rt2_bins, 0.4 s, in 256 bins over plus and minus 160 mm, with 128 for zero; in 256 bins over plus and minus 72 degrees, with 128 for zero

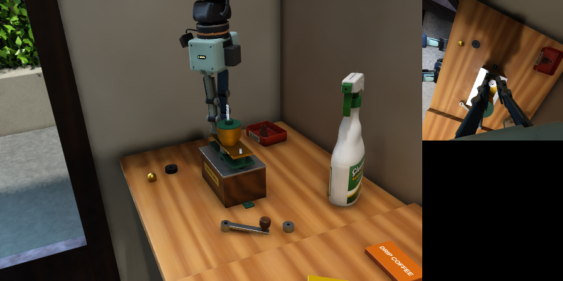R 550 116 130, 0 0 -100, 84 54 0, 19. Base. Camera 195 -597 466, 38 82 -43, 89 -45 -7

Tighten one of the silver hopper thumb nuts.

0 129 128 128 128 128 37 238 128 128 128
